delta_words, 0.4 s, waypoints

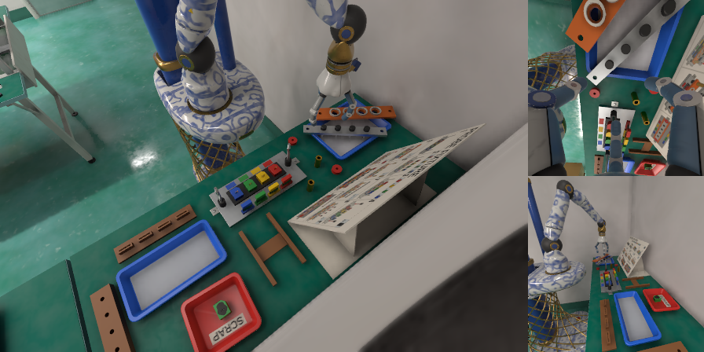R 161 532 552, -2 100 0, 21 1 -98, 92, tips 0 -54 146, 47 27 147, -47 27 147. Base. Camera 678, -5 85 53, 100 5 0

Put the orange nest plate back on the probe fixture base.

R right 113 down 33 away 81 cw 10 tipright 1 open 1t500500500i500500500m500500500 B500500500
